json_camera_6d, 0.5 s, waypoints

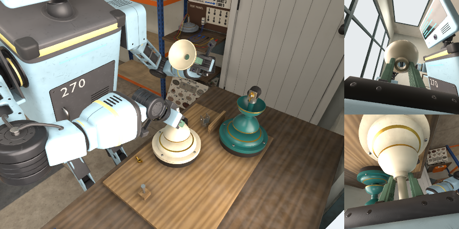R 17 25 811, 41 26 88, -79 -39 48, 32. L 57 -202 803, -46 5 -89, -84 -35 41, 32. Base. Camera 1529, -1 -76 -65
{"right": {"position": [0.017, 0.025, 0.811], "rotation": [-0.464, 0.884, -0.049, -0.787, -0.386, 0.481], "gripper": 0.032}, "left": {"position": [0.057, -0.202, 0.803], "rotation": [0.287, -0.936, -0.206, -0.841, -0.349, 0.414], "gripper": 0.032}, "base": [0.000, 0.000, 0.000]}

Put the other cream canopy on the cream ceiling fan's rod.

{"right": {"position": [0.017, 0.028, 0.814], "rotation": [-0.464, 0.884, -0.050, -0.787, -0.386, 0.482], "gripper": 0.054}, "left": {"position": [0.057, -0.202, 0.803], "rotation": [0.287, -0.936, -0.205, -0.841, -0.349, 0.414], "gripper": 0.000}, "base": [0.000, 0.000, 0.000]}
